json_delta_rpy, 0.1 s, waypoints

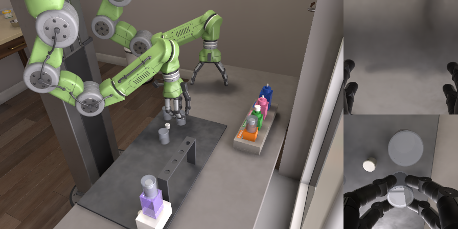R 381 -34 800, 17 -3 -98, 16 99 0, 11, tips 20 -13 145, 18 14 146, -18 14 145, -18 -15 145. L 430 228 801, 3 -17 -99, 99 16 0, 126, tips 18 74 147, 18 -74 147, -18 -74 147, -18 74 147. Base. Camera 687 -863 1453, -31 74 -59, 94 34 -6

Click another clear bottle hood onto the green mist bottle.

{"right": {"position": {"x": 3.0, "y": 1.1, "z": 15.5}, "rotation": {"roll": 0.0, "pitch": -0.1, "yaw": -0.5}, "grip": 0.01, "thumb": {"thumb_x": -1.3, "thumb_y": 17.6, "thumb_z": -8.9}, "index": {"index_x": 0.0, "index_y": -29.2, "index_z": -16.2}, "middle": {"middle_x": 0.0, "middle_y": -28.7, "middle_z": -15.4}, "ring": {"ring_x": 0.0, "ring_y": 29.4, "ring_z": -15.0}}, "left": {"rotation": {"roll": -0.2, "pitch": 0.1, "yaw": 0.2}}, "base": {"forward": 0.1, "left": 0.3, "turn_left": 0.0}}
